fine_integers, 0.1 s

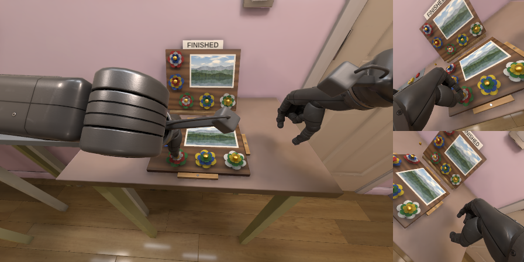R 492 -201 938, 0 0 -100, 97 24 0, 25, tips 15 19 124, 15 75 126, 6 43 74, -10 40 66, -21 39 60. L 456 70 898, 4 0 -100, -99 -10 -4, 0, tips 15 -41 124, 17 -51 125, 6 -45 65, -10 -42 58, -21 -42 52. Base. Head 3 26. Camera 236 4 1171, 73 5 -68, 5 -100 -2
49205,-20117,93788,19415,24690,9,2548,1511,1880,12424,1524,7510,12560,611,4345,7412,-992,4037,6648,-2092,3926,5992,45576,7013,89787,-23070,20866,-515,0,1459,-4057,12418,1665,-5101,12549,647,-4484,6495,-972,-4237,5777,-2116,-4156,5223,0,0,0,508,4487

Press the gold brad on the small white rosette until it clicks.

49252,-20107,93838,19410,24685,11,2519,1524,1888,12425,1519,7515,12557,594,4331,7343,-995,4053,6617,-2139,3927,6029,45598,7039,89865,-23058,20885,-406,0,1559,-4057,12418,1665,-5201,12549,647,-4384,6695,-973,-4137,5877,-2123,-4144,5259,10,-5,-1,529,4487
